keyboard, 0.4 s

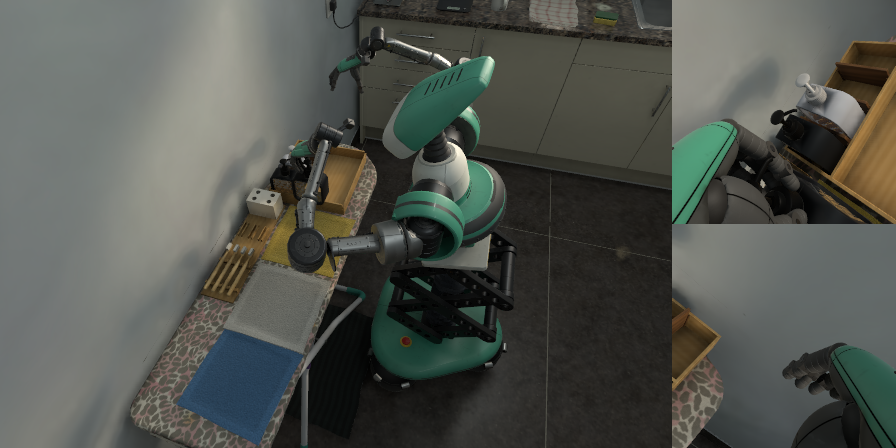R -1 901 1423, -1 100 1, -97 -1 25, 95, tips 15 -8 124, 21 102 125, 4 101 126, -13 102 122, -28 100 105. L -121 922 1013, -2 100 -1, 70 0 -71, 20, tips 16 -29 124, 22 -59 125, 3 -69 125, -12 -63 122, -27 -62 109. Base. Camera 1903, -4 76 65, 100 5 0

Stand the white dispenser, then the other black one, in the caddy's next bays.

R> d21 r3 w27 e2 thumb 0 -1 0 index 0 2 0 middle 0 1 0 ring 0 1 0 little -1 1 -1 L> d19 w59 q1 x15 thumb -1 0 0
